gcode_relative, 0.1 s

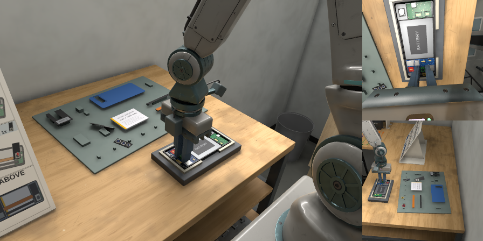R 393 5 36, 0 -1 -100, -100 -1 0, 14. Camera 33 378 479, 59 -58 -56, -67 -74 7

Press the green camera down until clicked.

G91 G1 X-0.1 Y0.0 Z3.1 A0.0 B0.0 C0.0 S22.7
